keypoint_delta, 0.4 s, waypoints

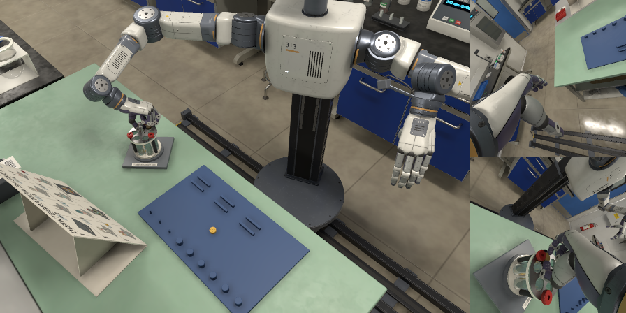R -347 902 965, 15 96 -23, 94 -7 32, 6, tips 18 32 106, 19 61 108, 7 45 63, -10 43 56, -22 41 51. L 374 750 635, 0 100 0, 37 0 93, 96, tips 15 12 123, 21 -105 124, 4 -107 125, -13 -106 122, -28 -105 102. Base. Camera 1008, -4 74 67, 100 6 0

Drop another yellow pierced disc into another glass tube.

R499501500497500499505499502t500498500i500502500m500500500r500499500l500500500 L500500500t500500500m500499500r500501500l500500500 B500500500
